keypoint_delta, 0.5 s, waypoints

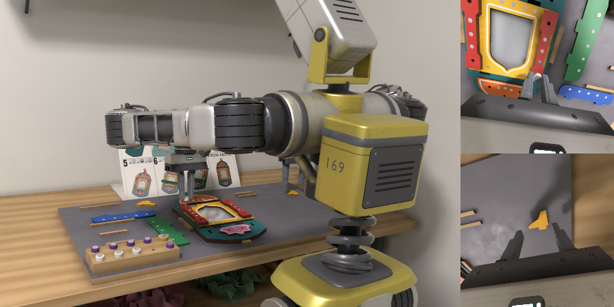R 247 448 1429, 0 100 0, 86 0 50, 58. L -96 431 1187, 7 99 -13, -87 -1 -50, 16. Base. Camera 509, 2 25 97, 100 -7 0

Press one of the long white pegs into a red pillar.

R500499500501500500500500500 L502528499512500510485500494 B499500500
